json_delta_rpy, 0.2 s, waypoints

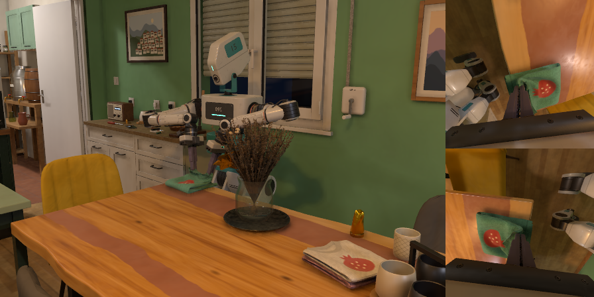R 361 18 833, 19 27 -94, -98 10 -17, 2. L 375 147 832, 13 -31 -94, 98 -10 17, 3. Base. Camera 1766 1462 1342, -73 -65 -20, -66 75 0

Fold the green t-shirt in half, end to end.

{"right": {"position": {"x": -4.6, "y": 0.2, "z": -11.0}, "rotation": {"roll": -0.2, "pitch": -0.7, "yaw": 0.0}, "grip": 0.03}, "left": {"position": {"x": -5.5, "y": -0.2, "z": -11.0}, "rotation": {"roll": -0.2, "pitch": -0.7, "yaw": 0.0}, "grip": 0.04}, "base": {"forward": -0.2, "left": 0.0, "turn_left": 0.0}}
